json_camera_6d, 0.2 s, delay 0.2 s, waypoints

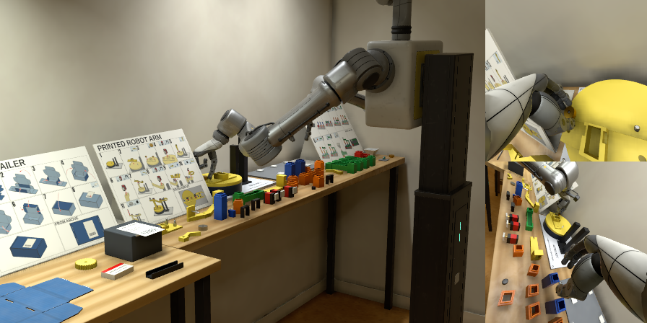R 230 -97 2581, 1 98 20, -97 5 -22, 43, tips 14 21 134, 26 80 135, 7 80 135, -11 43 71. L -144 53 2381, 1 98 21, 100 -3 7, 26, tips 15 -30 134, 26 -72 135, 7 -73 136, -11 -46 64. Base. Camera 604, 0 -98 -20
{"right": {"position": [0.230, -0.097, 2.581], "rotation": [0.223, 0.190, -0.956, -0.975, 0.051, -0.217], "gripper": 0.043, "thumb": [0.014, 0.021, 0.134], "index": [0.026, 0.080, 0.135], "middle": [0.007, 0.080, 0.135], "ring": [-0.011, 0.043, 0.071]}, "left": {"position": [-0.144, 0.053, 2.381], "rotation": [-0.079, -0.209, 0.975, 0.997, -0.030, 0.074], "gripper": 0.026, "thumb": [0.015, -0.030, 0.134], "index": [0.026, -0.072, 0.135], "middle": [0.007, -0.073, 0.136], "ring": [-0.011, -0.046, 0.064]}, "base": [0.000, 0.000, 0.000]}

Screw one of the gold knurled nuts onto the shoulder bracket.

{"right": {"position": [0.230, -0.097, 2.581], "rotation": [0.230, 0.188, -0.955, -0.973, 0.048, -0.225], "gripper": 0.043, "thumb": [0.014, 0.021, 0.134], "index": [0.026, 0.080, 0.135], "middle": [0.007, 0.081, 0.135], "ring": [-0.011, 0.043, 0.071]}, "left": {"position": [-0.142, 0.052, 2.383], "rotation": [-0.587, -0.156, 0.795, 0.810, -0.116, 0.575], "gripper": 0.019, "thumb": [0.016, -0.036, 0.133], "index": [0.025, -0.068, 0.134], "middle": [0.007, -0.069, 0.134], "ring": [-0.011, -0.044, 0.071]}, "base": [0.000, 0.000, 0.000]}
